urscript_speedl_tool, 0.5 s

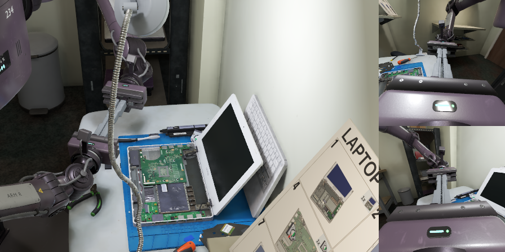R -176 734 1006, 24 -9 97, 97 0 -24, 2. L -170 733 1029, -24 9 -97, -97 0 24, 4. Base. Camera 916, 2 59 81, 100 -4 0

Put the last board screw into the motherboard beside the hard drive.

speedl(in_tool([0.000, 0.001, -0.013, 0.00, 0.00, 0.00]), a=5) # right
rq_move(224) # right
speedl(in_tool([-0.001, 0.001, -0.011, 0.00, 0.00, 0.00]), a=5) # left
rq_move(245) # left
set_base([0.000, 0.000, 0.000])
